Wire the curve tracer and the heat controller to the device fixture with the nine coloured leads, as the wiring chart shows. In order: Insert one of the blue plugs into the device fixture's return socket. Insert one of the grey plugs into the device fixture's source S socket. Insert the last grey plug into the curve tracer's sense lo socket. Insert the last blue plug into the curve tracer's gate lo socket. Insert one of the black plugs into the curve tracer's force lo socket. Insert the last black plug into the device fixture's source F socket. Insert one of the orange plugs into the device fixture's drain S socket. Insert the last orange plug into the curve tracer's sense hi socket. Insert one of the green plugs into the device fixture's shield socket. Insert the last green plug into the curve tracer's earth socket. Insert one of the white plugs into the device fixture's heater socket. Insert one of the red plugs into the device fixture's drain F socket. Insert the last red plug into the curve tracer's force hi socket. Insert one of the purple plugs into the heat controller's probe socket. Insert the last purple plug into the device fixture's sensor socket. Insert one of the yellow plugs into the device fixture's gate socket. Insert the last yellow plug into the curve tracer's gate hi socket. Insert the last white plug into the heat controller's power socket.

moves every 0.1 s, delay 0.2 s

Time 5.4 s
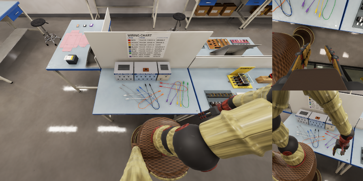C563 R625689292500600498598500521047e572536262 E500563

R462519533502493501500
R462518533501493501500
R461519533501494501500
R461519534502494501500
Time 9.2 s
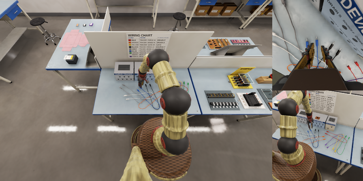C564 R516750391500600500570500571026e527592336 E500563

hold
R501508496500501501495
R502519494
R502527493
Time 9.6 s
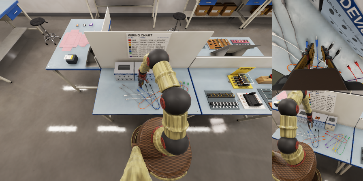C564 R516752391500600500571500571026e528593337 E500563

R502528496
R501523497
R501516498
R501507499
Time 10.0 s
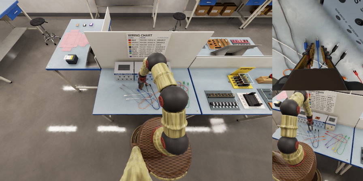C564 R516764389500600499571501570021e527602340 E500563

hold
hold
R501502499500501500490
R501502499500501500490
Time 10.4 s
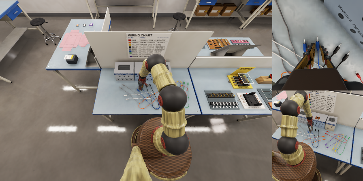C564 R516765390500600500571500571021e527604341 E500563

R501502498500500500490
hold
R501502498500500500481
hold
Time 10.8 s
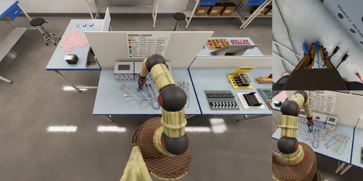C564 R516765390500600500571500570012e527604341 E500563

hold
hold
hold
hold
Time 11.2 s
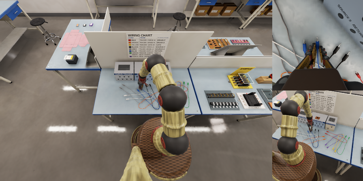C564 R516765390500600500571500570012e527604341 E500563

hold
hold
hold
hold
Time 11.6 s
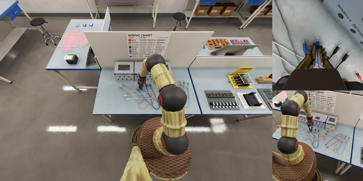C564 R516765390500600500571500570011e527604341 E500563

R501492498
R502482498500502500500
R503475501501513500500
R505475502500525501500
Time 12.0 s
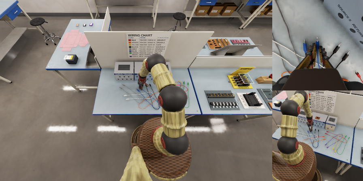C564 R516762389500600500572500569011e527601339 E500563

R508479503500533501500
R511484507500536500500
R513492513500535500500
R513499518500531500500
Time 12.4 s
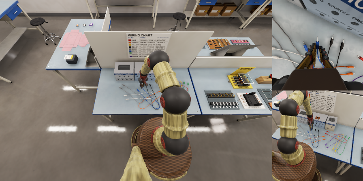C564 R519754392500600501595500531011e530595338 E500563

R509506522500518500500
R504510524501506500500
R501508519
R501503512
